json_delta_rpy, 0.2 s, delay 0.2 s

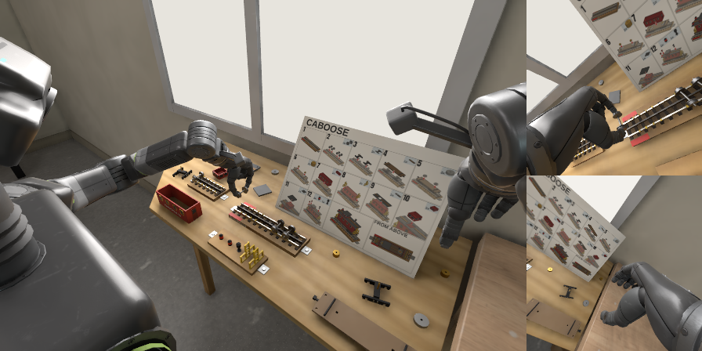R 443 -331 298, 0 0 -100, 100 0 0, 62, tips 15 9 124, 21 85 126, 4 86 125, -12 86 122, -28 88 109. L 498 168 98, -2 0 -100, -100 -2 2, 21, tips 15 -21 124, 16 -70 125, 7 -45 63, -10 -42 56, -22 -41 51. Base. Camera 53 -312 586, 62 54 -56, 64 -77 -3

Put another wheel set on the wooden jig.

{"right": {"position": {"x": 0.0, "y": -0.3, "z": -0.1}}, "left": {"position": {"x": -1.5, "y": -16.0, "z": -14.5}, "rotation": {"roll": 0.0, "pitch": 0.3, "yaw": 0.5}, "grip": 0.06}}
